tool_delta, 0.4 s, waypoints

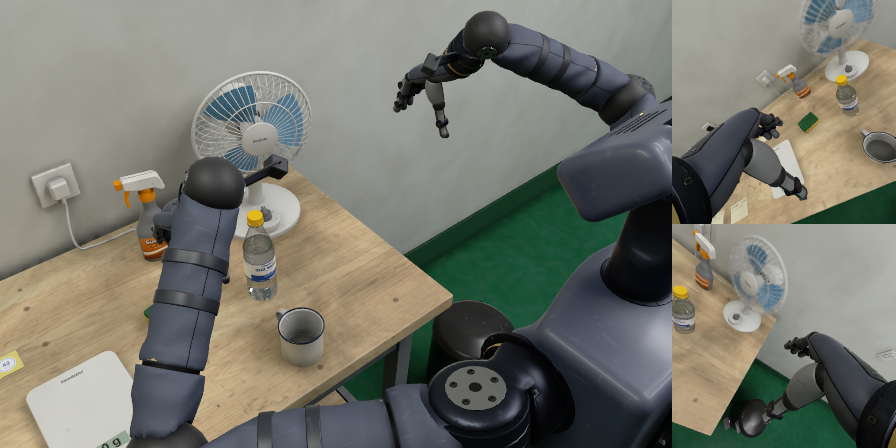R 159 618 1006, 0 100 0, -62 0 78, 96, tips 15 -12 123, 21 106 124, 4 106 125, -13 107 122, -28 104 102. L -197 648 675, 0 100 0, 62 0 -78, 93, tips 15 12 123, 19 -106 124, 4 -86 123, -13 -92 122, -28 -99 105. Camera 1849, 0 66 75, 100 0 0

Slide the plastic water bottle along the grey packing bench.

R500500500 L500500500500500500479i496500500m502542455r502552445l507560458
